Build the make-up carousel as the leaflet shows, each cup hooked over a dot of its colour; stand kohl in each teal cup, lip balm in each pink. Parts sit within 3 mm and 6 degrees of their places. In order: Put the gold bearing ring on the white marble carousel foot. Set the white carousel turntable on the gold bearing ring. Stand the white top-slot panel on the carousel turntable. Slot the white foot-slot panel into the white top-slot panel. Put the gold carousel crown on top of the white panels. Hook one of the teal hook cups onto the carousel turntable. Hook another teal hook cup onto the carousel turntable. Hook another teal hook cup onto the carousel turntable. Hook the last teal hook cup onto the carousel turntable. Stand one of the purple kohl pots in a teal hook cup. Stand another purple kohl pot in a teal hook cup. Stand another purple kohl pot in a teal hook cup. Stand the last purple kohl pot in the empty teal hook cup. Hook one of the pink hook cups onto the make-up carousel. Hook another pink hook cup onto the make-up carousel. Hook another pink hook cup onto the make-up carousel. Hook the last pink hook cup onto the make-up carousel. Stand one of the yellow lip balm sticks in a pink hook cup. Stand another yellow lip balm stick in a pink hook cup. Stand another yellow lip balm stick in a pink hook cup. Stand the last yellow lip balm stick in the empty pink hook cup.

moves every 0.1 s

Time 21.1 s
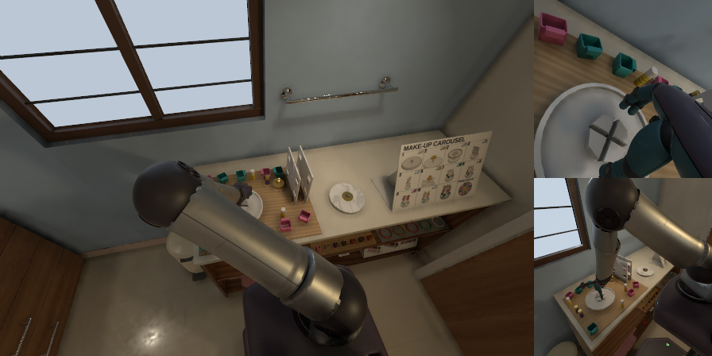C553 R474695368500600500510500599078t515500625i524593625m506593625r490540566l479540559e467570293 E489552

hold
R501507500t500502500i500497500m500497500
R502515500t500504500i500496500
R503522501t500499500i500499500m500499500
R502523500t500504500i500498500m500497500r500500499
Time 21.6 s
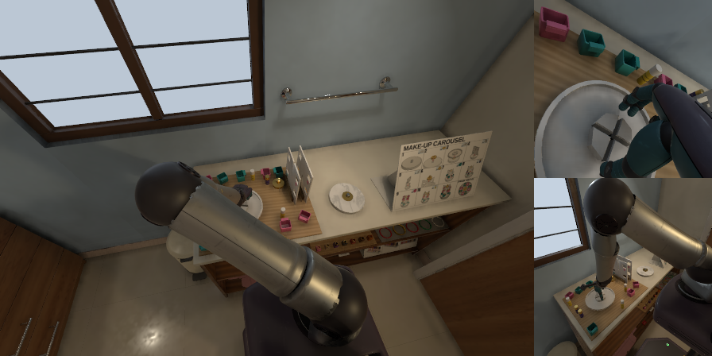C553 R474699368500600500510500599073t515502625i524590625m506591625r490540566l479540559e466572295 E489552

R502516500i500495500m500495500r500500501
R501509499501501500500t500510500i500488500m500488500
R501502499t500510500
Rt500501500i500501500m500499500
R501499499500499500500t500505500i500499500m500499500r500500499
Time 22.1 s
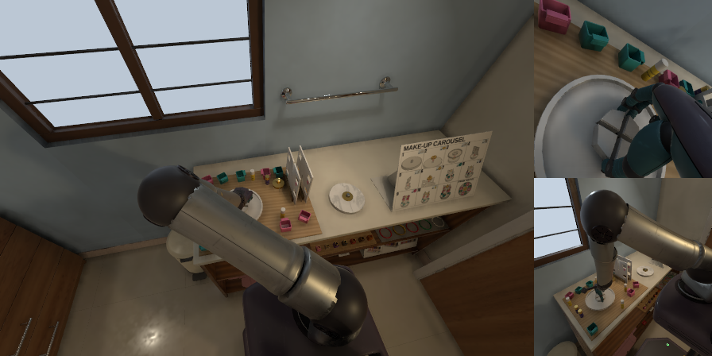C553 R474703368500600501511499599063t515506625i524584626m506584625r490540567l479540559e464576297 E489552

Rt501513500i499495500m500496499r500500497l500500497
Rt501518499i499491500m500492499
Rr500500497
Rt501517498i499490499m500491498r500500497l501500498
Rr500500497l501501498
Rr500500497l501501498
